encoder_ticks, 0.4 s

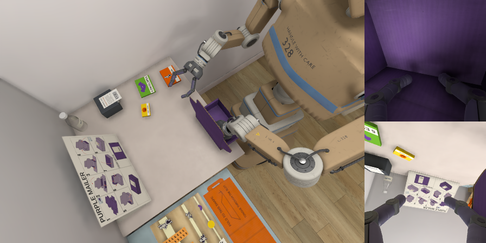R joints 5 8 -4 118 -29 -53 -76, 506 -189 163, 85 28 -45, -38 91 -15, 64, tips 0 -41 146, 0 40 147. L joints 81 11 -111 90 -44 -21 84, 423 30 34, 27 -32 -91, -15 92 -37, 44, tips 0 31 146, 0 -30 146. Torso joints 505. Base. Camera 603 254 971, -7 -34 -94, -92 39 -7
2100,2134,2004,3392,1720,1441,1187,64,0,-41,146,0,40,147,2971,2173,791,3067,1542,1809,3004,44,0,31,146,0,-30,146,505,0,0,2048

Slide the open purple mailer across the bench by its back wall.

2183,2228,2021,3371,1480,1538,1287,69,0,-43,146,0,43,147,2981,2157,775,2949,1574,1899,2942,44,0,31,146,0,-30,146,505,0,0,2048
